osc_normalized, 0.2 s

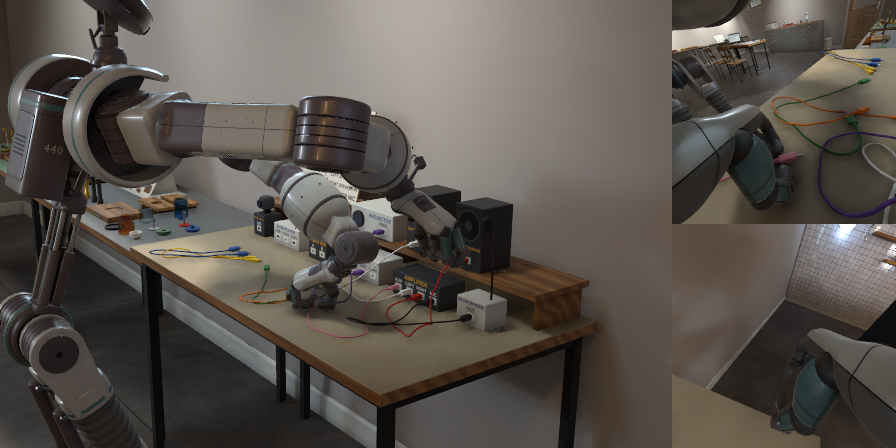R 578 -513 1036, 25 0 -97, -1 -100 0, 20, tips 24 30 133, 25 86 135, 9 54 93. L 564 -48 799, 23 29 -93, 77 -64 0, 12, tips 25 -35 133, 26 -81 135, 9 -54 93. Base. Camera -589 -1731 1571, 57 78 -26, 81 -59 0

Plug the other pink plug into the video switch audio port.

[0.000, 0.000, 0.000, 0.000, 0.000, 0.000, 0.66, 0.000, 0.000, 0.000, 0.000, 0.000, 0.000, 0.000, 0.000, 0.000, 0.001, -0.001, 0.008, 0.000, 0.000, 0.000, 0.89, 0.000, 0.000, 0.000, 0.004, 0.014, 0.001, 0.000, 0.000, 0.000, 0.000, 0.000, 0.000]
